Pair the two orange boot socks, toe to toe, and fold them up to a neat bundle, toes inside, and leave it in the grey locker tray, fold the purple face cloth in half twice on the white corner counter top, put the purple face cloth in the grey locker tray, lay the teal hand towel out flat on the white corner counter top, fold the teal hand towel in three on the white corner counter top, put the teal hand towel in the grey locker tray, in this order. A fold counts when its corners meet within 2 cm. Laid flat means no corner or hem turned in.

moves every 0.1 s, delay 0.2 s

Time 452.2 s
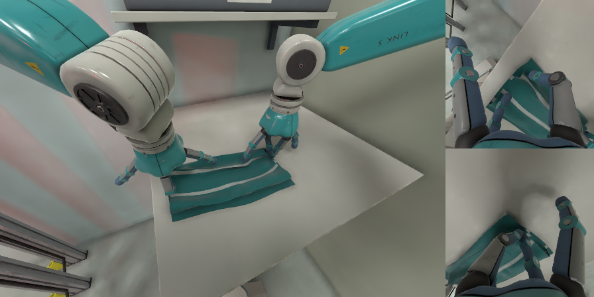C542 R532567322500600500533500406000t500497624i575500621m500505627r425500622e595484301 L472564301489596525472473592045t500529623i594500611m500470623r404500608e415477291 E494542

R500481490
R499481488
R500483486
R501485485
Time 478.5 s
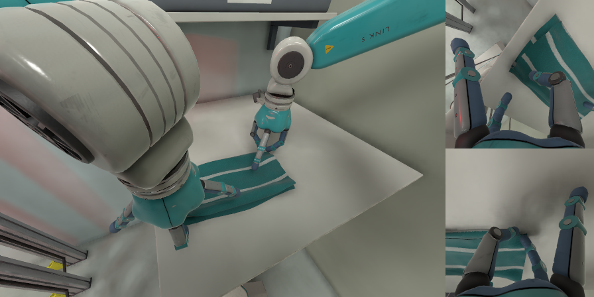C542 R529570329497600501589503455008t500489623i592500612m500510623r405500609e590481304 L483561279494599514471485594045t500529623i592500612m500471623r404500608e423480291 E494542

R499499499500497500500t500496500m500504500
R498499498500494500500t500487500m500513500e498496501
R498499498500493500500t500482500m500518500
R497498498500493500500
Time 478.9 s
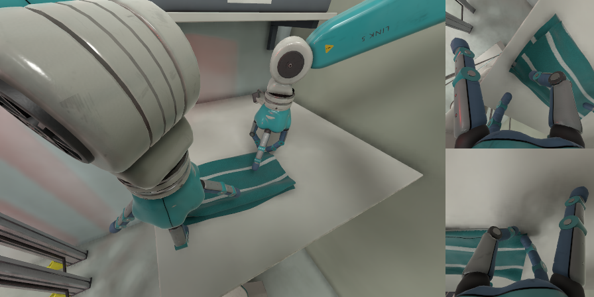C542 R529570329497600501590503457012t500487623i592500612m500512623r404500608e590481304 L483561279494599514471485594045t500529623i592500612m500471623r404500608e423480291 E494542

R498499498500493500500
R497499498500493500500
R497499497500493500500m500502500
R497499497500494500500
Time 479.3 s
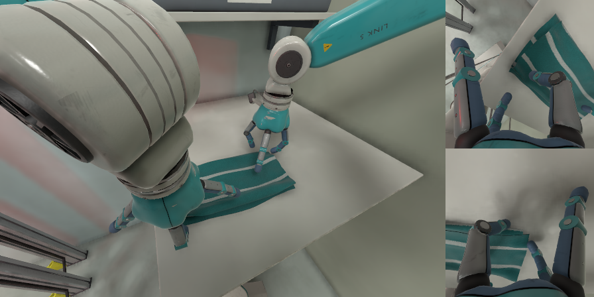C542 R528569328497600501594503467044t500471623i592500612m500528623r404500608e589480304 L483561279494599514471485594045t500529623i592500612m500471623r404500608e423480291 E494542

R498499498500494500500
R498499498500493500500
R498498498500493500500
R497498498500493500500
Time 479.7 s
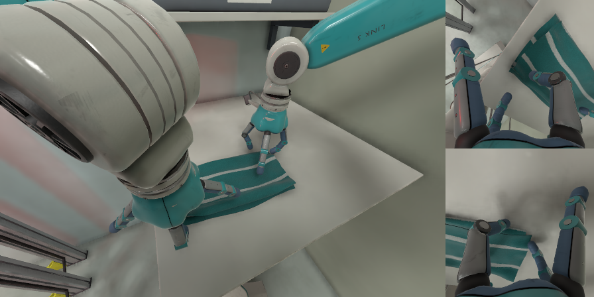C542 R527570328497600500597503476046t500470623i592500612m500529623r404500608e588480304 L483561279494599514471485594045t500529623i592500612m500471623r404500608e423480291 E494542

R497498498500493500500
R498499498501494500500
R499499499501496500500
hold
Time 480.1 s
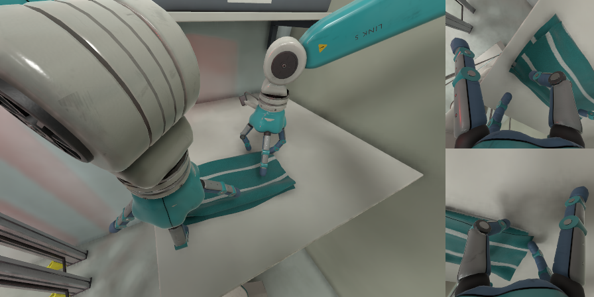C542 R526569327497600500599503487046t500470623i592500612m500529623r404500608e587480304 L483561279494599514471485594045t500529623i592500612m500471623r404500608e423480291 E494542

hold
hold
R500501499
R499503498
R499504498
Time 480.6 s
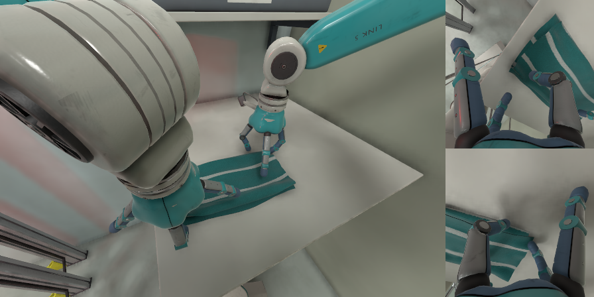C542 R526570327497600501599504489046t500470623i592500612m500529623r404500608e587480304 L483561279494599514471485594045t500529623i592500612m500471623r404500608e423480291 E494542

R499503499
R500502499
hold
hold
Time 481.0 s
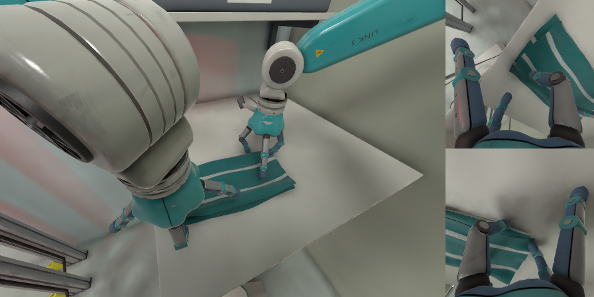C542 R525571327497600501599503489046t500470623i592500612m500529623r404500608e586481304 L483561279494599514471485594045t500529623i592500612m500471623r404500608e423480292 E494542

R499501499499496500500m500501501
R499501500499492500500
R498501501500491501500
R499501501500491501500
R499501500500490501500m500502502
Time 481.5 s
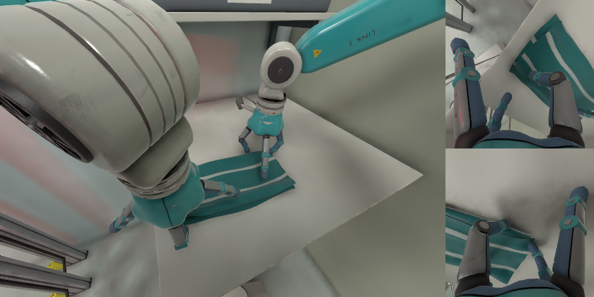C542 R525571327497600500600503495045t500470623i592500612m500529622r404500608e585481305 L483561279494599514471485594045t500529623i592500612m500471623r404500608e423480292 E494542

R499501501500490500500
R498501501500490500500m500503502
R499501501500491500500
R499501500500494501500
